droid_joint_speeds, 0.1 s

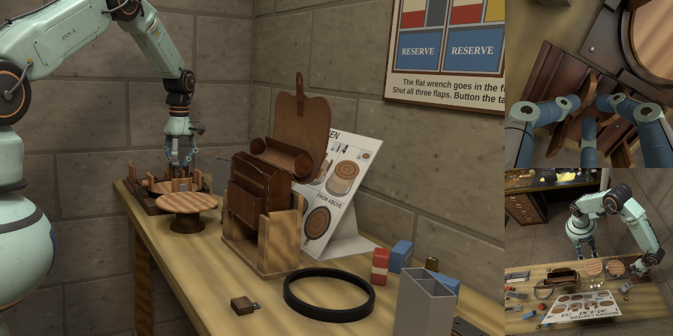R joints -28 45 78 -5 50 -138, 512 277 72, -1 -1 -100, -98 19 0, 21, tips 0 -19 146, 15 9 146, -17 9 146. Torso joints 278. Base. Camera -121 -909 377, 60 77 -23, 79 -61 4

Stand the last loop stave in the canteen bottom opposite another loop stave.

[0.00, 0.09, 0.00, -0.01, -0.09, 0.01, 0.88, 0.000, 0.035, 0.003, -0.030, -0.021, -0.009, 0.034, -0.018, -0.007, 0.000, 0.000, 0.000, 0.00]
